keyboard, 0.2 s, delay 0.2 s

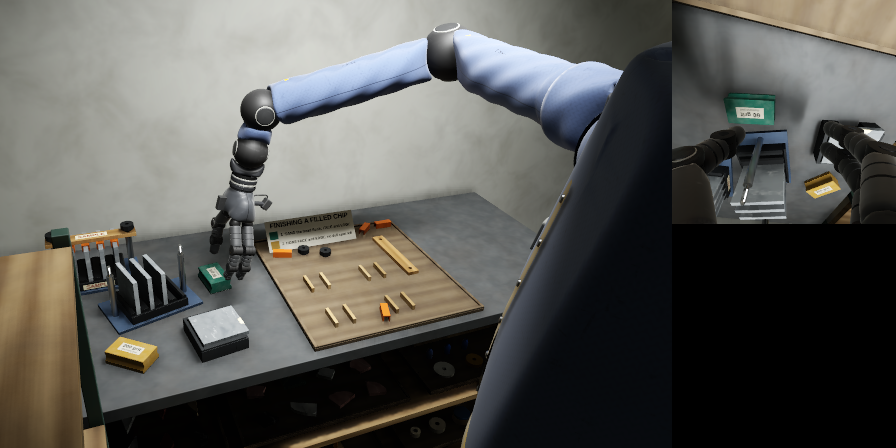R -222 700 1140, -22 96 -15, 52 -1 -85, 101, tips 0 -63 177, 15 61 178, -15 61 179. Camera 1654, 3 46 89, 100 -5 0

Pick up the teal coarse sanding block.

> a5 f16 w8 j1
